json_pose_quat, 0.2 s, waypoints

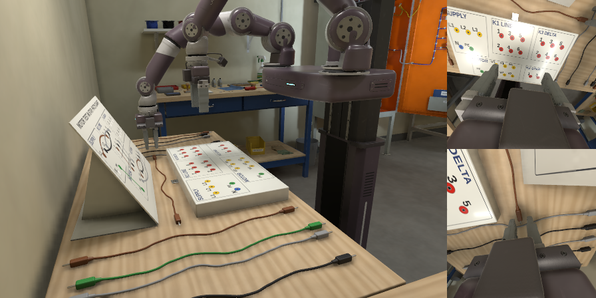R 561 -247 877, 0 1 -100, 100 1 0, 24. L 412 -45 1050, 0 0 -100, 0 -100 0, 94. Base. Camera 635 876 1210, -29 -90 -31, -95 32 -3
{"right": {"position": [0.561, -0.247, 0.877], "rotation": [0.002, -0.702, -0.712, -0.004], "gripper": 0.024}, "left": {"position": [0.412, -0.045, 1.050], "rotation": [0.001, -1.000, 0.000, 0.001], "gripper": 0.094}, "base": [0.000, 0.000, 0.000]}

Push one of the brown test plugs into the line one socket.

{"right": {"position": [0.557, -0.262, 0.858], "rotation": [-0.002, -0.705, -0.709, 0.001]}, "left": {"rotation": [0.001, -1.000, 0.000, 0.000]}}
